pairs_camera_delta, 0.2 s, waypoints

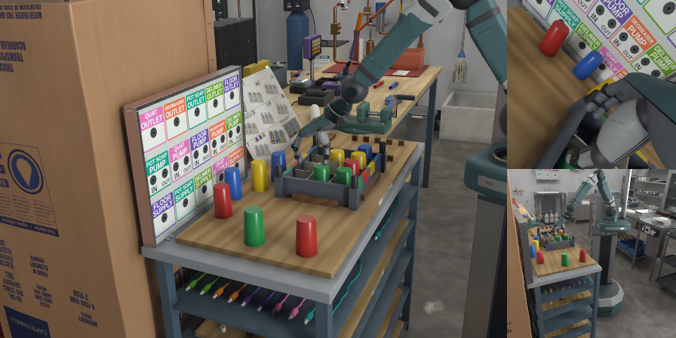R 169 -27 1495, 5 93 37, -92 -11 39, 56, tips 15 11 124, 23 82 125, 6 82 125. Base. Camera 689, -5 -93 -37

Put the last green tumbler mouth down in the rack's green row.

position x=-32 y=+15 z=-40 rotation rx=-0.3 ry=-5.1 rz=-2.1 grip=+1 thumb thumb_x=+0 thumb_y=+0 thumb_z=+0 index index_x=+0 index_y=+0 index_z=+0 | base forward=+0 left=+0 turn_left=+0.0
